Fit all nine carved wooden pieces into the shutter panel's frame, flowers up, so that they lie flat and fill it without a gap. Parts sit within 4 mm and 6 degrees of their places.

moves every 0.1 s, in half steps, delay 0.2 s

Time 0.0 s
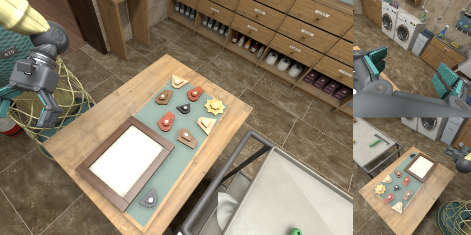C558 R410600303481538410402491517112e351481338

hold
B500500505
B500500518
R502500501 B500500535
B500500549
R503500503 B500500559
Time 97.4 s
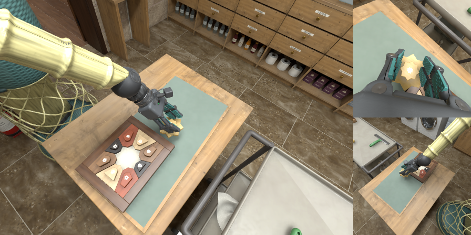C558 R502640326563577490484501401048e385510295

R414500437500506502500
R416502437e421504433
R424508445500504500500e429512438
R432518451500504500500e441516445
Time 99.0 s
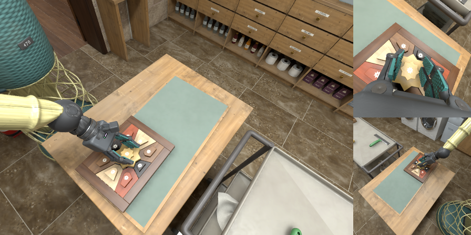C558 R468648302562577486478500402048e359517268

R498500499
R498504500
R500510502
R500512500
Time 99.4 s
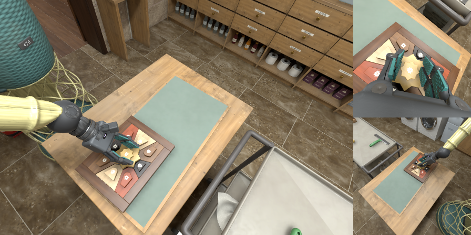C558 R468649302562577486478500402048e359518268

R500510500
R498508500
R498510500
R500510500
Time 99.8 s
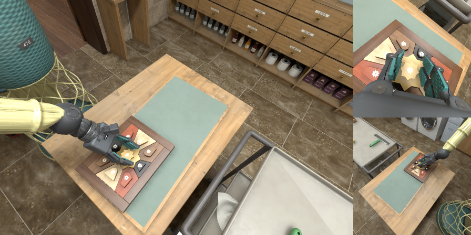C558 R468652302562577486478500402048e360520266

R502506501
R500502502
hold
hold
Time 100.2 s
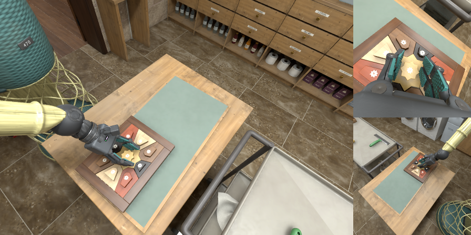C558 R468653302562577486478500402048e360521266

hold
R500500500500500500510
hold
hold
hold
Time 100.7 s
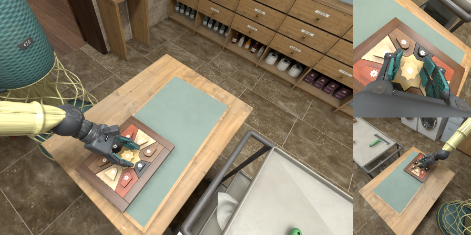C558 R468653302562577486478500402059e360522266

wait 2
R499482502
R495464503500500500540
R485444508500500500540
R476430510500500500540
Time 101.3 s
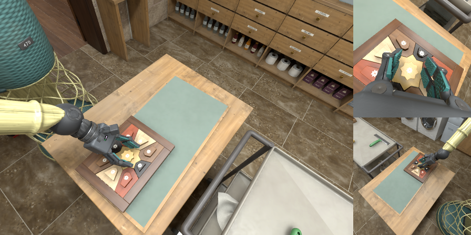C558 R468650302562577487478501402061e359518267

R461424516500500502533
R450424521e435430535
R442430525e429440528
R438442524e431446530
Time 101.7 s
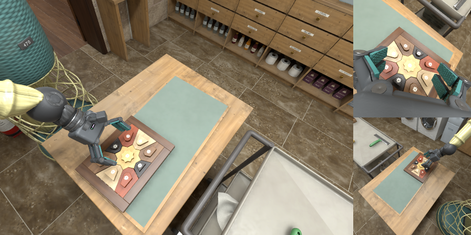C558 R460633305562578487478501402112e346504274

R443456521e441456527
R453466518e452466522
R466476513e465476517
R477486508e479484514
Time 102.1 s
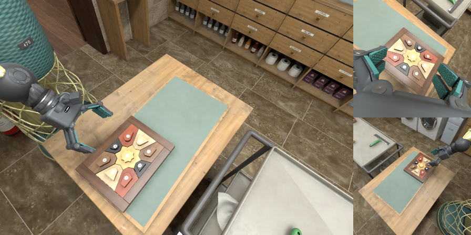C558 R448622310562578487478501402112e333495278

R489496505e492490508
Re499496504
R500500502
hold
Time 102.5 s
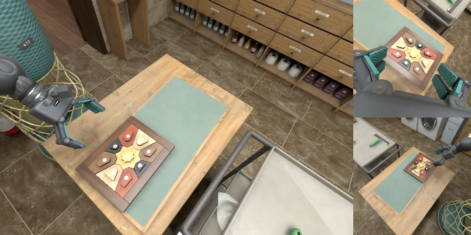C558 R445621311561578487478501402112e330493280

hold
hold
R502500501
hold
hold
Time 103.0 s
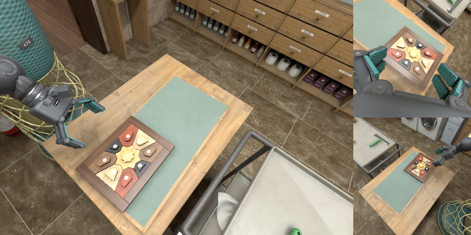C558 R444621311561578487478501402112e330493280

hold
hold
hold
hold
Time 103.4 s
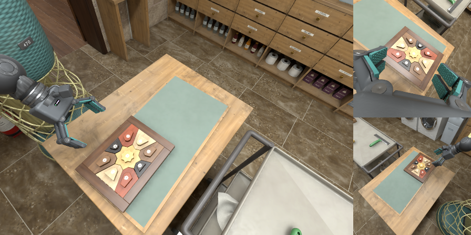C558 R445621311561578487478501402112e330493280

hold
hold
hold
hold
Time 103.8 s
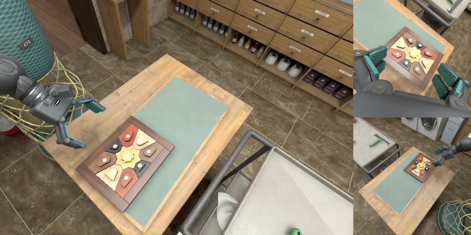C558 R445621311561578487478501402112e330493280

done
